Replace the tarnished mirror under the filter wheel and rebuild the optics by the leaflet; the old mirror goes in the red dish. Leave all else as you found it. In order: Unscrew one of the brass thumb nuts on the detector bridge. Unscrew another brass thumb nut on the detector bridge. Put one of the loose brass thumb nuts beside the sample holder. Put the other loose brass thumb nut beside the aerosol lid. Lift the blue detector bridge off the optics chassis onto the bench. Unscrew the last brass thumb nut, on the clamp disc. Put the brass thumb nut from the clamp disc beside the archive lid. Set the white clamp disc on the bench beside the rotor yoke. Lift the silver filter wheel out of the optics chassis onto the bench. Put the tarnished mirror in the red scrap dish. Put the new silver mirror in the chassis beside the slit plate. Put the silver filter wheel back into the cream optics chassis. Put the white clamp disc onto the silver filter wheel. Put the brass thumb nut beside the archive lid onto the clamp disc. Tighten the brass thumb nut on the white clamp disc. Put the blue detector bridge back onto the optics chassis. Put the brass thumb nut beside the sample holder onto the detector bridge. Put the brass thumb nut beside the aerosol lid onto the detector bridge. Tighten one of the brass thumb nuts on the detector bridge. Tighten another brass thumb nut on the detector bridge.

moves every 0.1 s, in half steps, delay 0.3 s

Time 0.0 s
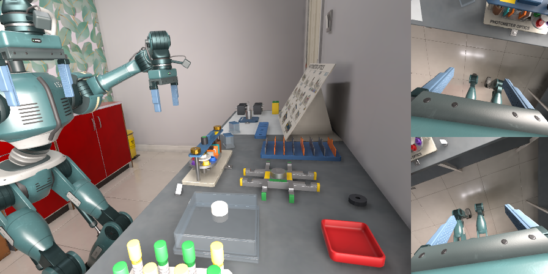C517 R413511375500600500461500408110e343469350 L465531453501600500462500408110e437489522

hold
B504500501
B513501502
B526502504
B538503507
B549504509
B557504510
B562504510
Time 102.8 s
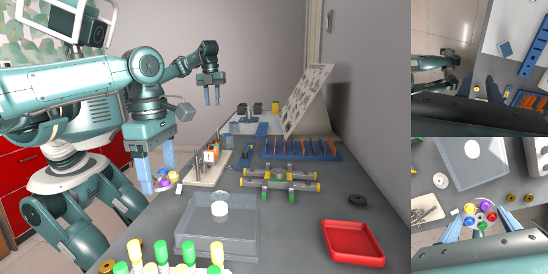C517 R472560352500600500468500405077e407509314 L505538490500600500595500469030e472499555

R500532500
R500520500
R500510500
hold
R500500500
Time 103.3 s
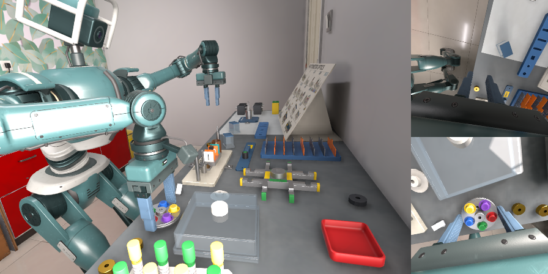C517 R472573351500600500468500405077e407514313 L506538490500600501595500469030e472499555

hold
R500500500500498500514
Re498494499
R500500500500500500500
hold
hold
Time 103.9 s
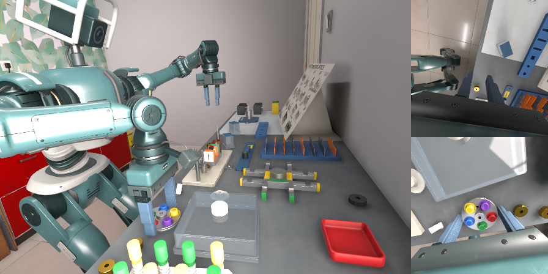C517 R472573351500600500469500405089e407514313 L506538490500600501595500469030e472499555

hold
R500484500
R500464500
R501436503
R502418505500502500460
R507416520500506500460
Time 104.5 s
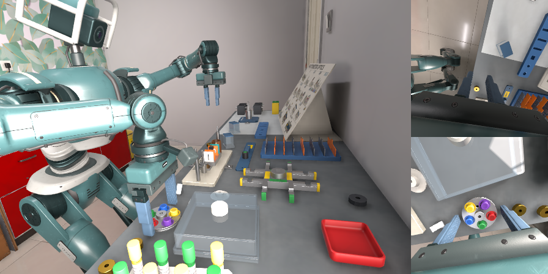C517 R472568351500600500469500405091e407512313 L506538490500600501595500469030e472499555

R515426538499518502460e535464514
R525446560499548502460e555462524
R534462576500578500460e566462533
R539474589500590500464
R543476597502590501500
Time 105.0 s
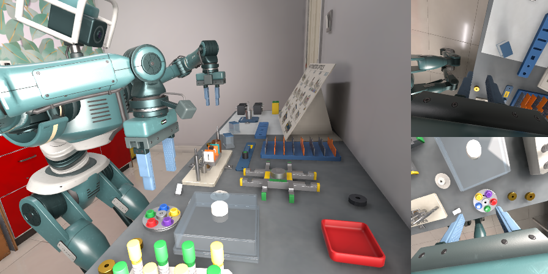C517 R475550359500600500453500412062e414504316 L505538490500600501595500469030e472499555

R545478602502590501500
R544480600500588500500
R541482596500588500500
R539488589501588498500e557468568
R534506576501574498500e545478559
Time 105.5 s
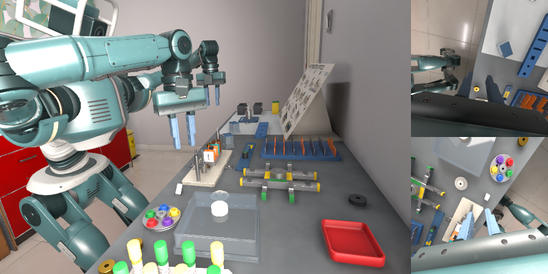C517 R487544384499600500403499474026e435495331 L506538490500600501595500469030e472499555

R526528558501554498500
R517556539502530501500
R511576522
R505568509
R501546503501500498500
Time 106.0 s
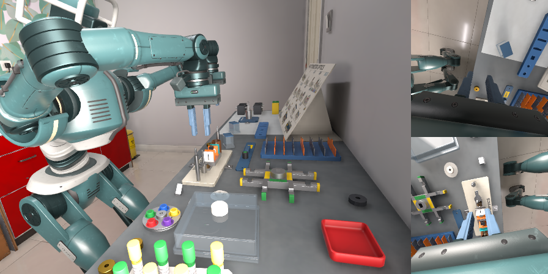C517 R495550403499600500405499532026e448493345 L506538490500600501595500469030e472499555

R500522500
hold
hold
R498500499
hold
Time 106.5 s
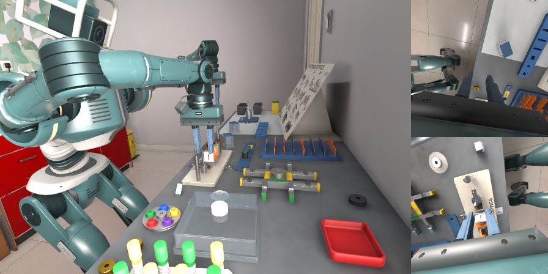C517 R496559404500600500405500532026e449498345 L506538490500600500595500469030e472499555

R500502500
R500510500
R498522499500498500500
R498534499
R500542500
R500536500
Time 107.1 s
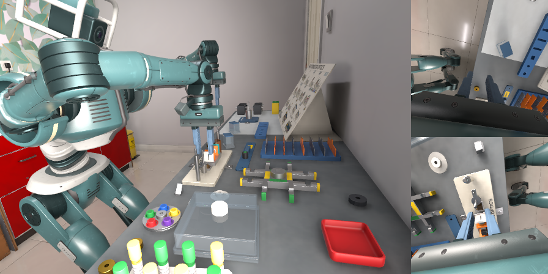C517 R496561404500600500405500531026e450499345 L506538490500600500595500469030e472499555

R500524500
R500510500
hold
R500500500
R500500500500500500497
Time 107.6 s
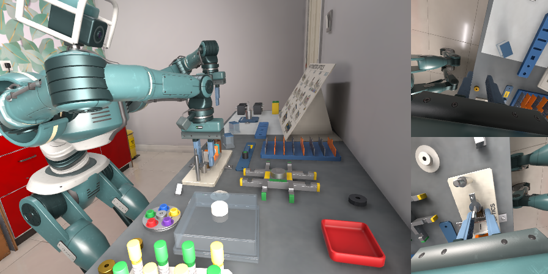C517 R495569404500600500405500531026e450503344 L506538490500600501595500469030e472499555

hold
R500500500500500500497
R500500500500500500497
hold
R500500500500500500497
hold
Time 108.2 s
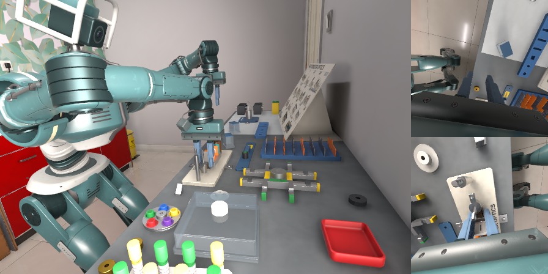C517 R495569404500600500405500531019e450503344 L506538490500600501595500469030e472499555

R500500500500500500497
hold
R500500500500500500497
hold
R500500500500500500497
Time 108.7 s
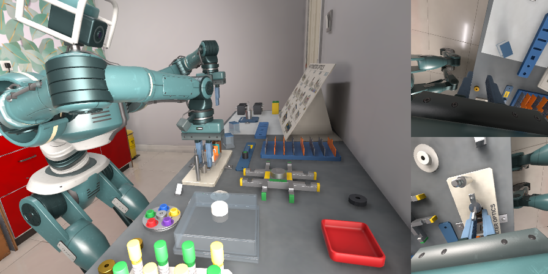C517 R495569404500600500405500531014e450503344 L506538490500600501595500469030e472499555

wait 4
R500490500
R500478500
R500460500
R500442500e494466504
R500424500
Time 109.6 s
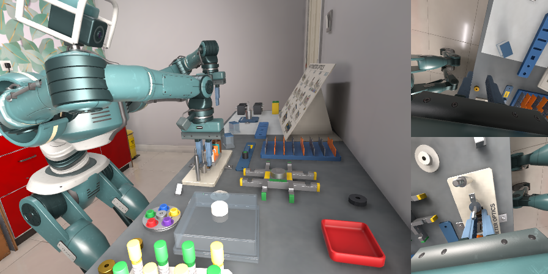C517 R495566404500600500405500531012e450502344 L506538490500600501595500469030e472499555

R499414502
R498412499
R500416500
R500432500
R499456502497500501500
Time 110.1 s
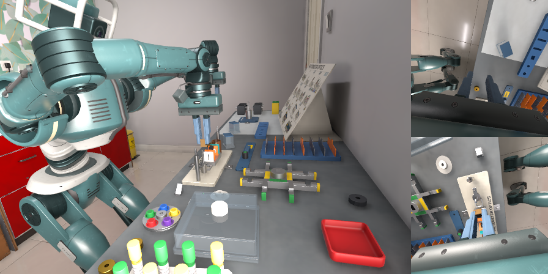C517 R495547404500600500405500531012e448492345 L506538490500600501595500469030e472499555

R500478500
R500494500500500500500
R500500500
hold
hold
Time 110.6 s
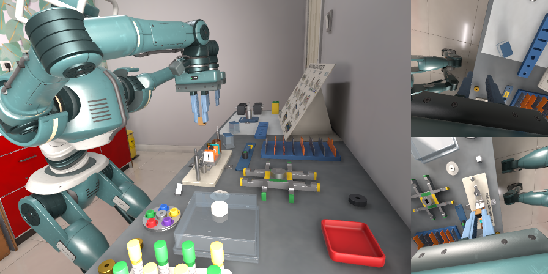C517 R495536404500600500405500531012e447488347 L506538490500600500595500469030e472499555

B509497500
B523493500
B538489500
B544488500
B540488500
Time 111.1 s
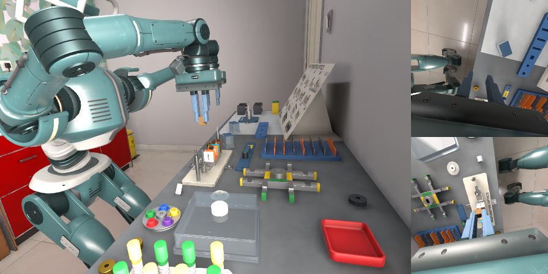C517 R498536402500600500405500531012e450488344 L508538488500600500595500469030e475499553

B527492500
B511497500
hold
L497498503498500499500
L500500500
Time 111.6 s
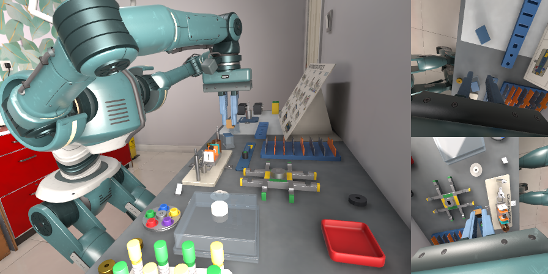C517 R514537391500600500405500531012e465488334 L524538477500600501595500469030e490499543

hold
hold
R501500498
R507502488
R516504472499500497500
R530508447499500493500
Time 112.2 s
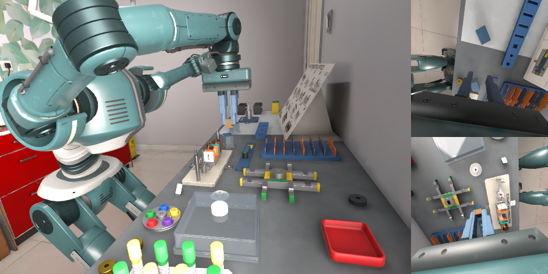C517 R513536392500600500405500531012e464488335 L523538478500600500595500469030e489499544

R542510428497500490500
R549512416497500490500
R553512411497500490500
R555514406496500490500
R556514404496500490500
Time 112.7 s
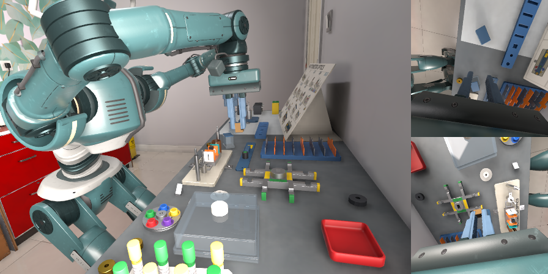C517 R521538377506600498405506531012e462491329 L523538478500600500595500469030e490499543

R555514406496500490500
R555512406496500490500
R555512406496500488500
R555514406496500488500
R552522409496500490500
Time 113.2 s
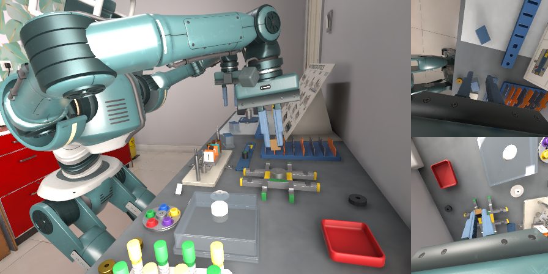C517 R534542354514599495406514530012e459496324 L523538478500600500595500469030e490499543

R550536414497500490500
R540556434497500492500
R526568457498500495500
R514560482
R507542494e498512499
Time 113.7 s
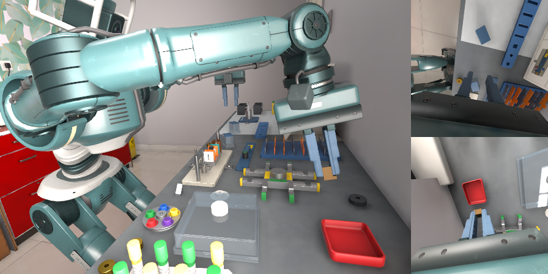C517 R547549330522597492408523530012e461503324 L523538478500600500595500469030e490499543

R502520501
hold
R499500502
hold
R500502500
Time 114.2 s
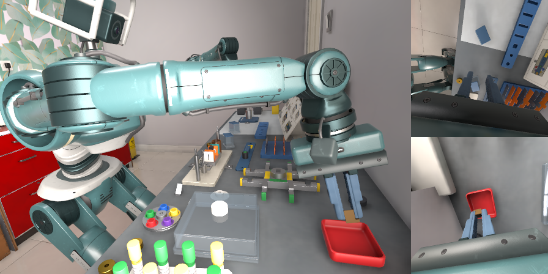C517 R550560326524597492408525529012e462506324 L523538478500600500595500469030e490499543

R500516500
R498530499501502498500
R499538497
R499534497
R498528499
R498522499
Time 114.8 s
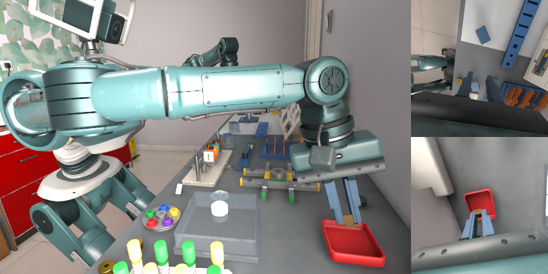C517 R550564326524597492408526530012e461509323 L523538478500600500595500469030e490499543

R500512500
hold
R500500500
hold
R500500500500500500514
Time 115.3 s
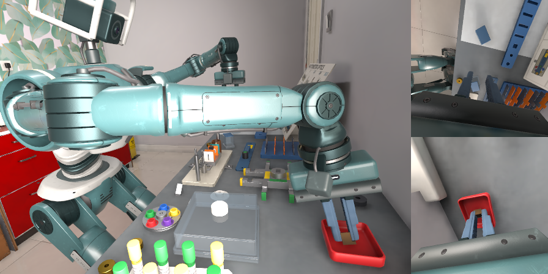C517 R549570326524597492408526530012e461511323 L523538478500600500595500469030e490499543

hold
hold
hold
hold
hold
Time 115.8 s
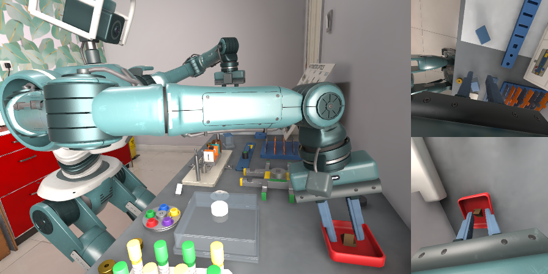C517 R549570326524597492408526530026e461511323 L523538478500600500595500469030e490499543

R500484500
R498464499
R496436500
R487416501499500502500
R461412506500500504500
R432424509501500507500
R405450511503500510500
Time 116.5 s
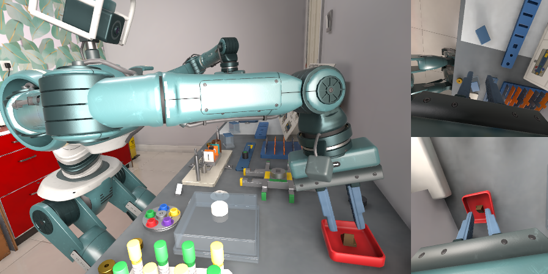C517 R548558326524597492408525530026e460505322 L523538478500600500595500469030e490499543

R392472512504500510500
R384484514504500512500
R384488516504500512500e424492458
R384490516506500513500e424496463
R384490514506500513500e425502467
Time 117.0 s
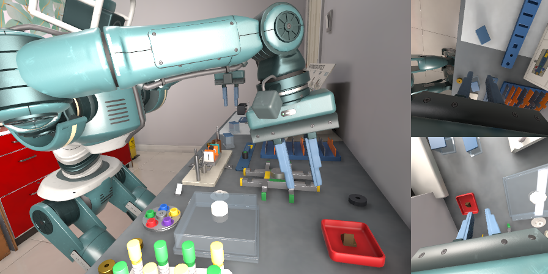C517 R527545328518598494407519531026e443499311 L523538478500600500595500469030e490499543

R383490513506500513500e425506472
R384490516504500512500e427508477
R388490515504500512500e430506482
R400490513504500512500e439510486
R425494509503500510500
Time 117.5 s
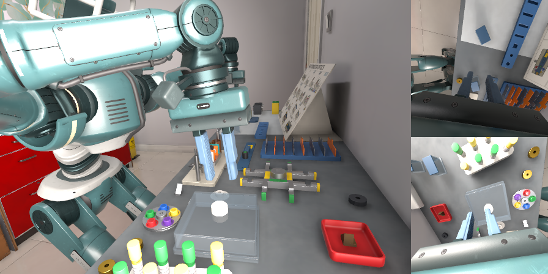C517 R494542333507600498405507531026e423499303 L523538478500600500595500469030e490499543

R450496506501500507500
R474498505502500505500
hold
hold
hold
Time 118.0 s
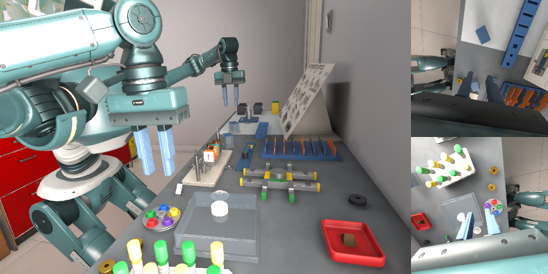C517 R476540336501600499405501531026e412502301 L523538478500600500595500469030e490499544

B495501500
B483505500
B469509499
B460512499
B461512499
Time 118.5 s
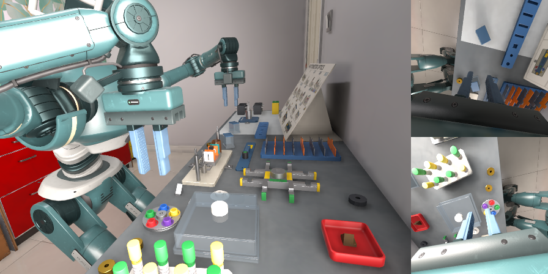C517 R474540337500600500405500531026e410502302 L521538479500600500595500469030e487499545

B473508500
hold
R503504497
hold
hold
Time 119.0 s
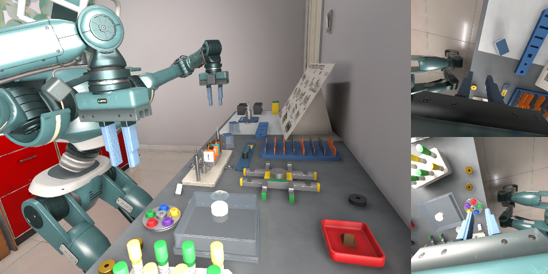C517 R460539347500600500405500531026e396502311 L507538489500600500595499469030e474499554

hold
hold
R506502507497528501500
R509506515497558501500
R514508523497582503500
